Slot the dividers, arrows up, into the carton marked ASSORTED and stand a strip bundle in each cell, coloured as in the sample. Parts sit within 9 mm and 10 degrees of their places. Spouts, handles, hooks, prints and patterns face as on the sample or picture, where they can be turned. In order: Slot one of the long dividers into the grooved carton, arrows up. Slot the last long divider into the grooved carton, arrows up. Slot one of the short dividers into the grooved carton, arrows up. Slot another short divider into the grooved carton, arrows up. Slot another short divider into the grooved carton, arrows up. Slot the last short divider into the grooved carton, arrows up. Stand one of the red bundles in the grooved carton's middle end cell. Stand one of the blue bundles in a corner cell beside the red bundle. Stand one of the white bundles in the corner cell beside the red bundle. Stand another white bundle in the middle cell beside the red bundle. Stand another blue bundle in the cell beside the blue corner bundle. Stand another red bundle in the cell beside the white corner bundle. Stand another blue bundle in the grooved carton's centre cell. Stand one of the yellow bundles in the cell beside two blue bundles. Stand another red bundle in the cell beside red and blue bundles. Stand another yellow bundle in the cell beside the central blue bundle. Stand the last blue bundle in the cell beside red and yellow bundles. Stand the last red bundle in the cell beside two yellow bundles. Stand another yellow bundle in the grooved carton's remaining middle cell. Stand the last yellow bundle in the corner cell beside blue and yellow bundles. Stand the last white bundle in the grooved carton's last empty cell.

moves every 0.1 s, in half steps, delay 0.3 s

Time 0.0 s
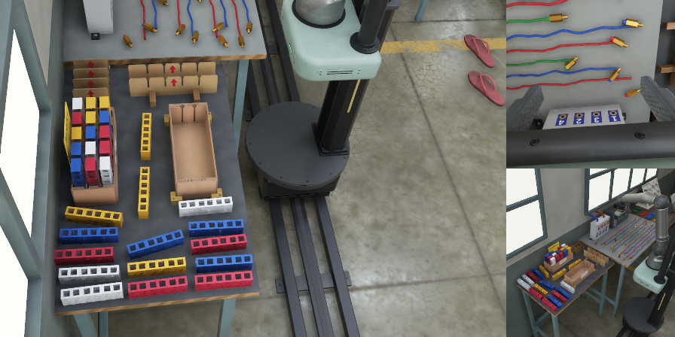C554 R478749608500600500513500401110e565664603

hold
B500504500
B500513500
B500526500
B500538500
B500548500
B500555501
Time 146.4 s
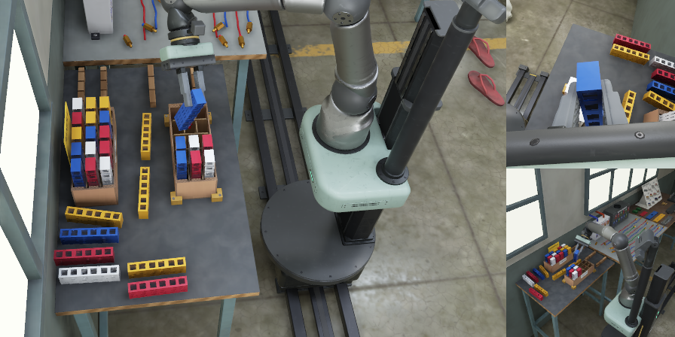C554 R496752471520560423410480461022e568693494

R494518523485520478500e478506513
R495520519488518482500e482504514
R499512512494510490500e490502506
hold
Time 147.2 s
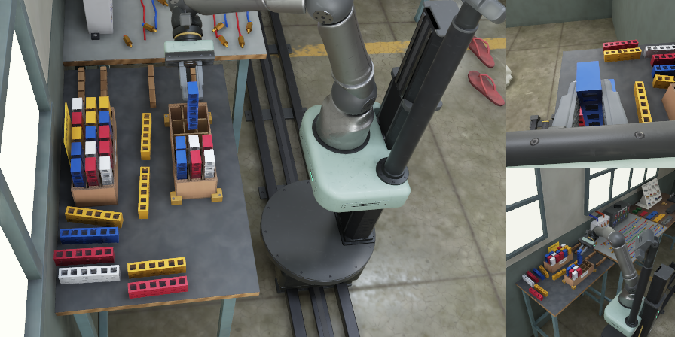C554 R495757478512542410401500486022e562695496

R500554500e474512495
R498566499501500498500e468514502
R500566500
R500554500
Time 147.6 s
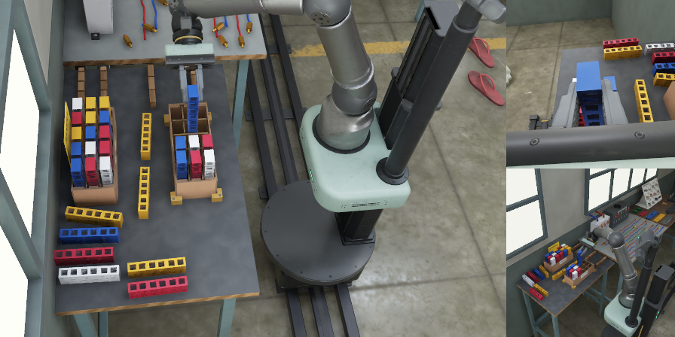C554 R495763478512542410401500486022e559696495

R500542500
R500546500
R500554500
R500556500
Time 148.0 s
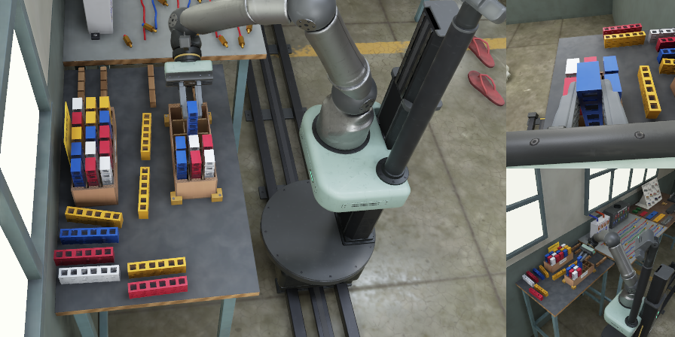C554 R495775478513542410401501486022e553700494

R500552500
R500542500e473522487
R500530500
R500516500
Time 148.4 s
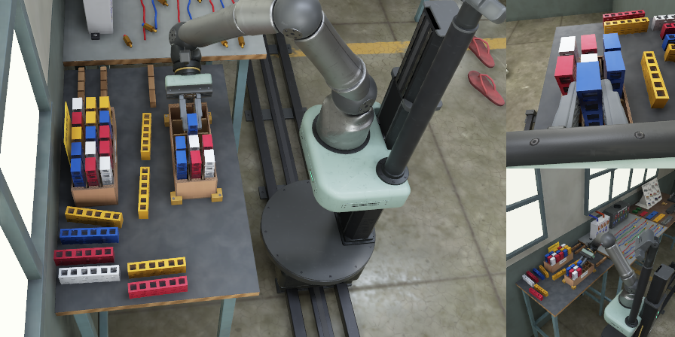C554 R495787478513542410401501486022e545705493

hold
hold
R500500500500500500500
hold
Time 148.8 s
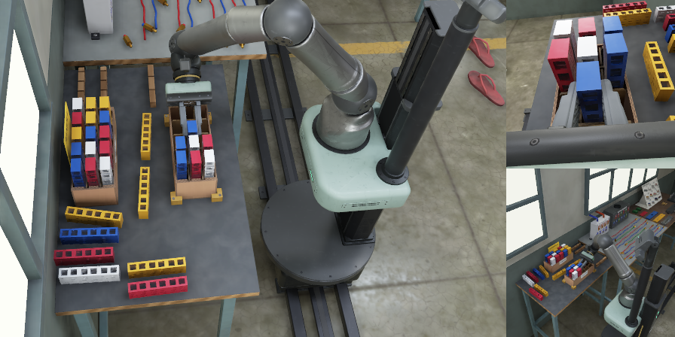C554 R495791478513542410401501486022e542707491

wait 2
R500500500500500500510
R500500500500500500504
R500498500
R499480502
R499456504
R499428504
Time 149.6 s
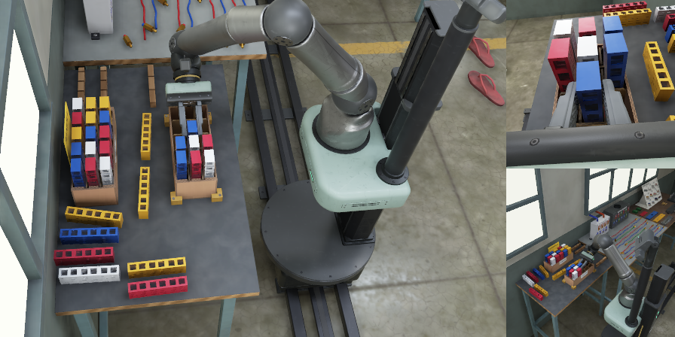C554 R495791478513542410401501486026e543707491

R499410502
R503412490503496505500e559464511
R502428478508490510500
R501454465512486516500
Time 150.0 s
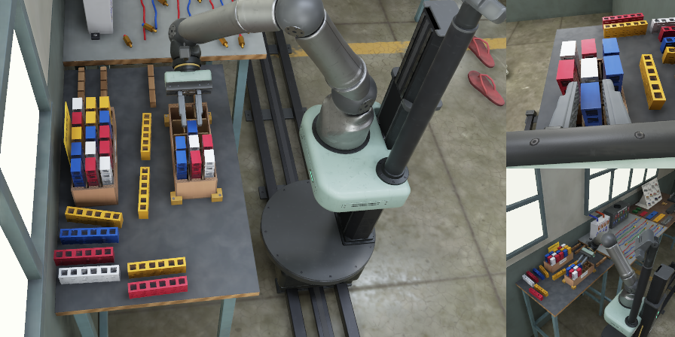C554 R495776479513542410401500486026e552700495

R502480459515482521505
R502494453517480523500
R502496453519478524500
R501496455519478524500
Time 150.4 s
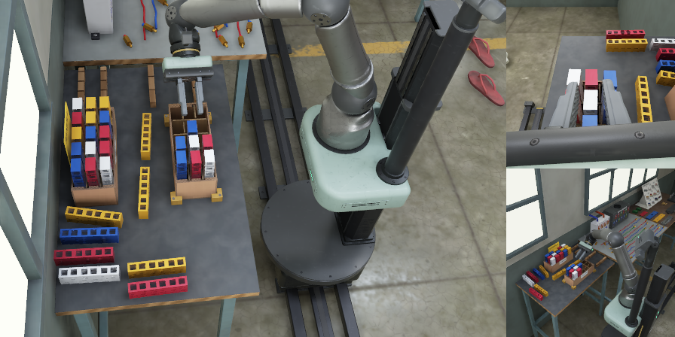C554 R495766472516551416403491476030e562695495

R501498455516480525500
R500500454516480525500
R500498454517480523500
R500500454517480523500
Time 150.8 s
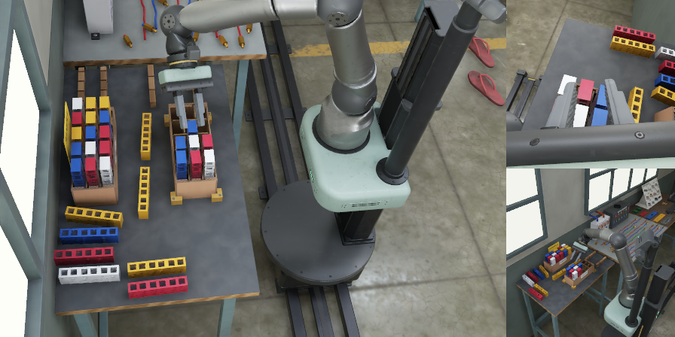C554 R495765462519565427412478458031e568693494

R501504455519480524500e519498482
R500510454519480524500
R500518454517480523500
R497522456517480523500
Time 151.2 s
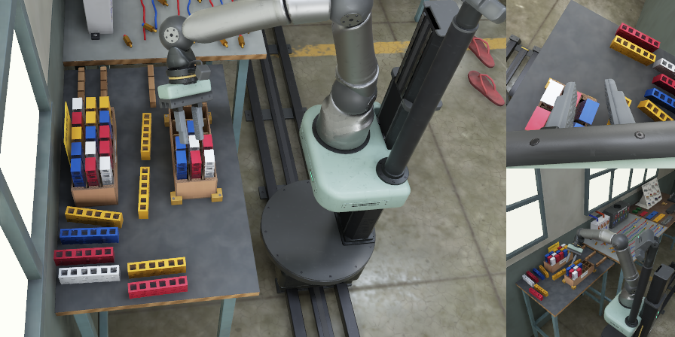C554 R495765452516578439425470441031e572692491

R498524454517480523500
R498526454517480523500
R499526456519480524500
R497526456519478524500
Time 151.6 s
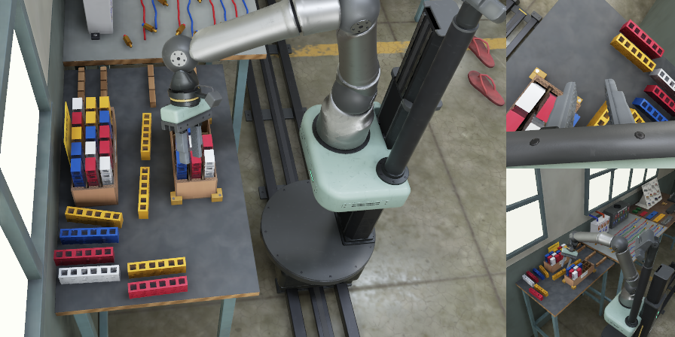C554 R495770441510587452441467426031e574693486

R497528456517478523500
R497528456516480525500
R498526454516480525500
R498528454519480524500
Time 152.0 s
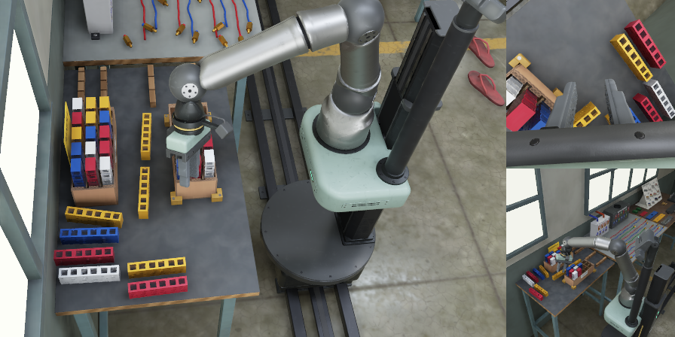C554 R495776431501594466460469414031e576695480

R495528455519480524500e516518455
R495530455517480523500
R496532453517480523500
R496534453517480523500
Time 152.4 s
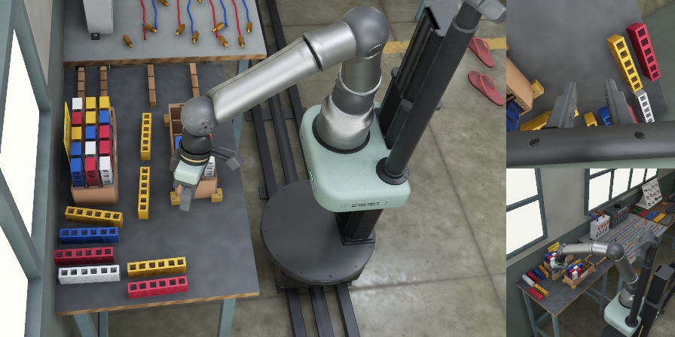C554 R494782421487597478480476405031e579698472

R497538456517480523500
R497544456517480523500
R495548455517480523500
R496546460515482521500
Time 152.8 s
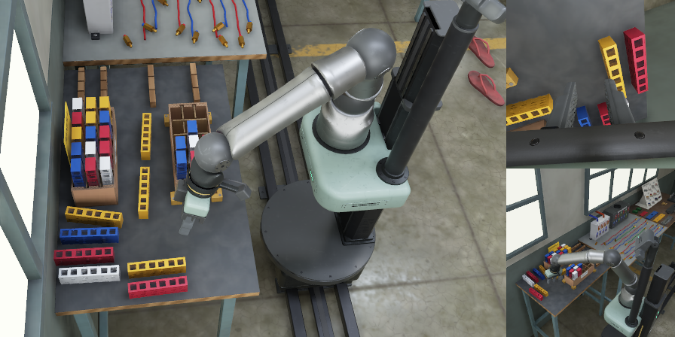C554 R493790411473595487499487401031e582703462

R498542468512486518500
R499526481506492510500
R500510494
hold
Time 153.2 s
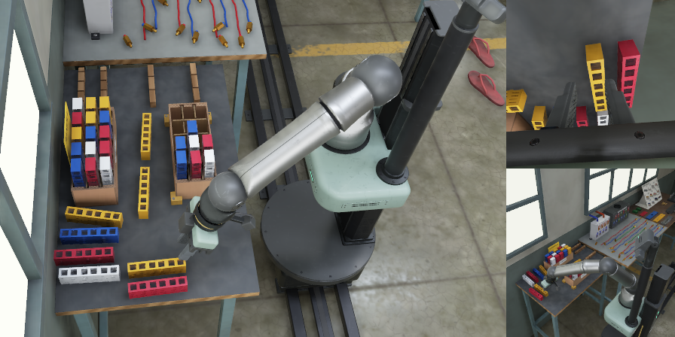C554 R492800402459591493514499401031e586710451

R500500500500500500500
hold
R492510500
R484524498
R486534498
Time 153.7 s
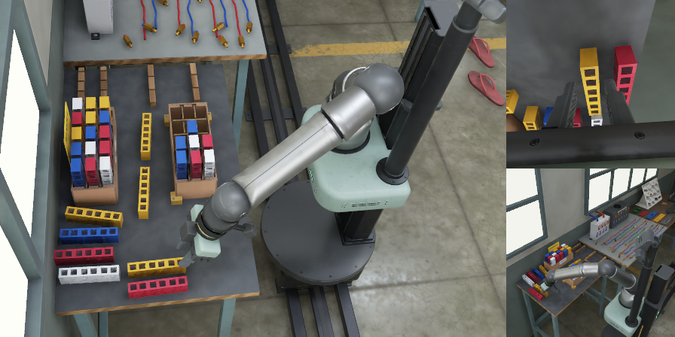C554 R492801401458591494515500401031e586711450

R496538501
R500538500
R500534500
R500520500
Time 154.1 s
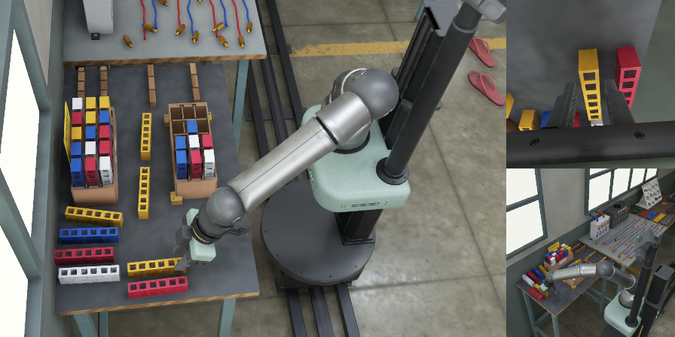C554 R490807401458591494515500401031e583714448

hold
hold
R500500500500500500487
hold
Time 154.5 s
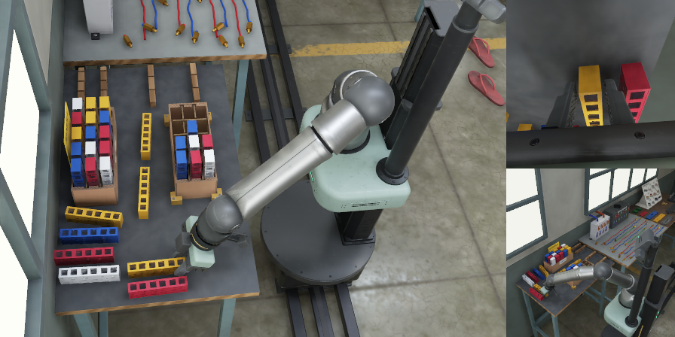C554 R490813401458591494515500401031e582716446

hold
hold
R500500500500500500493
R500500500500500500504
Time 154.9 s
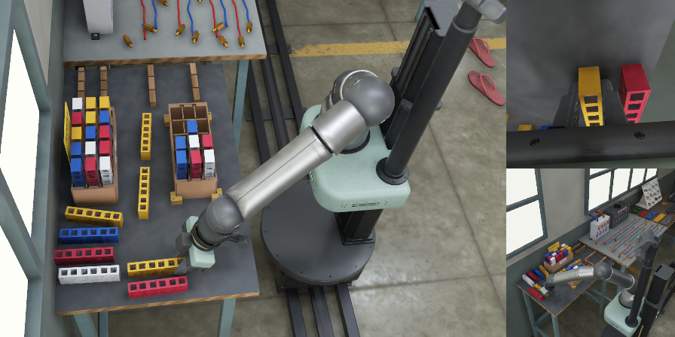C554 R490813401458591494515500401022e582716446

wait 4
R500474506499502498500
R500448515494506492500
R501444529490512485500
R500454541485518479500e484466545
R500458546483520477500
R502460548483522477500
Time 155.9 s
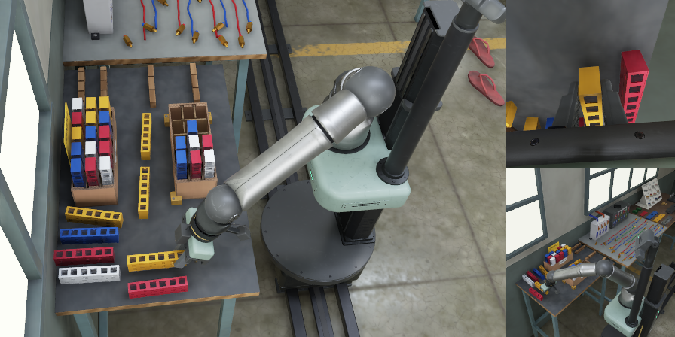C554 R490804405463593492510495401022e581711452

R500462548483522477500
R500462546482522475500
R500462546482520475500
R500460548483520477500
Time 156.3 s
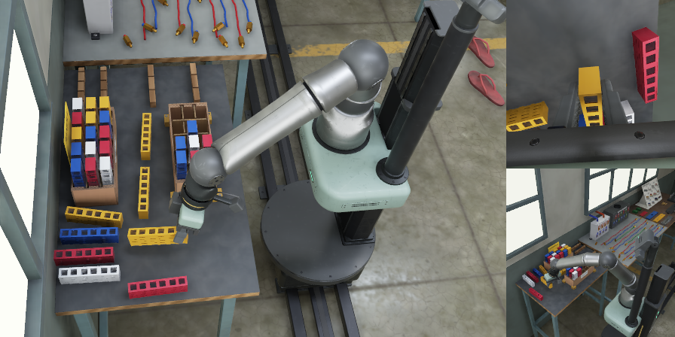C554 R490795415478596484491482402022e577704463

R500460546483522477500
R499460545481522476500
R499460545482520475500
R500460546484520475500
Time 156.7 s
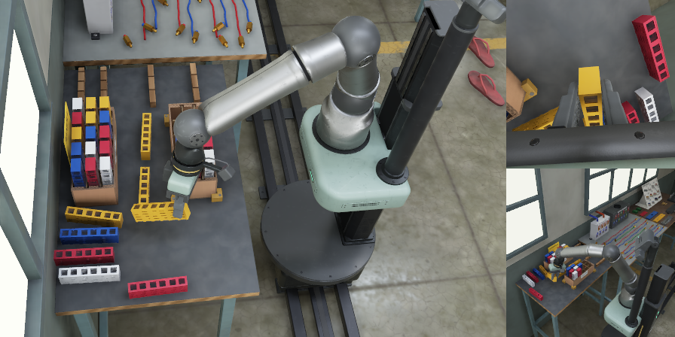C554 R490786425493596473471472408022e573699473

R499460543483520477500
R499458545483522477500
R499460545483522477500
R499458545481520476500
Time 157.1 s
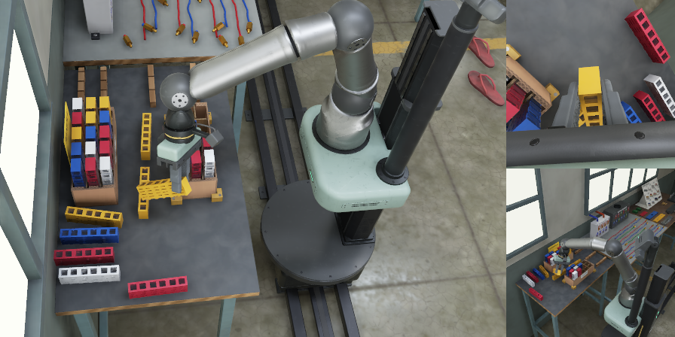C554 R490777435505592460451467419022e570696481

R498458547482520475500
R498458547484520475500
R497458545483522477500e492498516
R497458545481522476500
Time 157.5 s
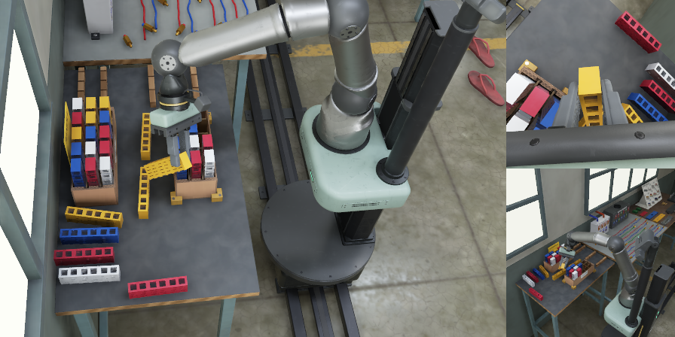C554 R489768445514584447433468433022e568695487

R497462545481520476500
R497464545483520477500
R497466543483520477500
R497470545483520477500
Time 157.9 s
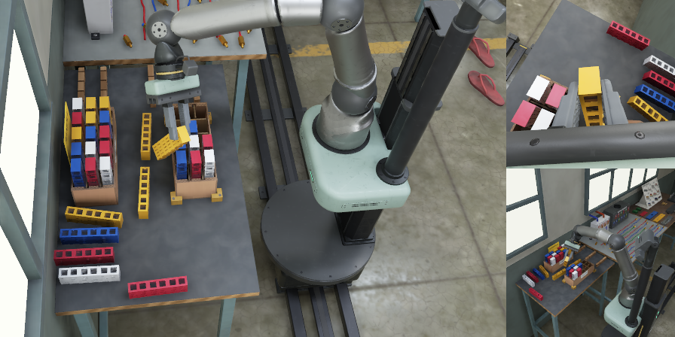C554 R489759456518572433418474449022e566694492

R494482546483520477500
R495492544481520476500
R495500544481522476500
R494506546483522477500
